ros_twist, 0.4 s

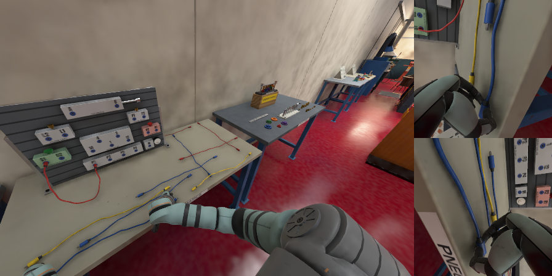R 484 -186 3, 1 -57 -82, 100 1 0, 3, tips 15 27 91, 16 48 92, 5 37 54. L 475 296 2, -1 57 -82, -100 -2 0, 3, tips 15 -27 91, 15 -49 91, 6 -38 54. Base. Head -38 31. Camera 105 -54 639, 64 -52 -57, -61 -79 5

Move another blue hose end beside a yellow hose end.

right_twist: {linear: {x: -0.001, y: 0.000, z: 0.003}, angular: {x: -0.01, y: -0.01, z: 0.02}}
right_gripper: {position: 0.005}
right_thumb: {thumb_x: -0.002, thumb_y: -0.014, thumb_z: 0.003}
right_index: {index_x: -0.002, index_y: 0.014, index_z: 0.006}
right_middle: {middle_x: 0.000, middle_y: 0.000, middle_z: 0.000}
left_twist: {linear: {x: -0.001, y: 0.002, z: 0.005}, angular: {x: 0.00, y: 0.00, z: 0.00}}
left_gripper: {position: 0.005}
left_thumb: {thumb_x: -0.001, thumb_y: 0.014, thumb_z: 0.003}
left_index: {index_x: -0.001, index_y: -0.012, index_z: 0.005}
left_middle: {middle_x: 0.000, middle_y: 0.000, middle_z: 0.000}
cmd_vel: {linear: {x: 0.000, y: 0.000}, angular: {z: 0.000}}
head: {pan: 0.00, tilt: 0.00}
